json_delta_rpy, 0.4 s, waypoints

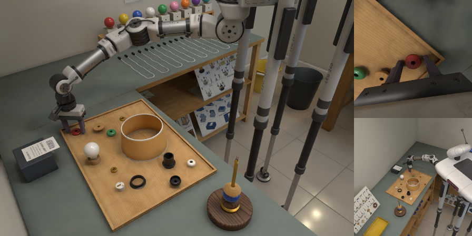R 896 82 22, 0 0 -100, 97 -23 0, 56. Base. Camera 580 1016 762, -10 -78 -61, -99 14 -3

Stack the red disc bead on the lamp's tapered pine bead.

{"arm": {"position": {"x": 0.0, "y": 0.0, "z": -2.0}, "rotation": {"roll": 0.0, "pitch": -0.1, "yaw": 0.0}, "grip": 0.33}, "base": {"forward": -0.3, "left": 0.1, "turn_left": 0.0}}
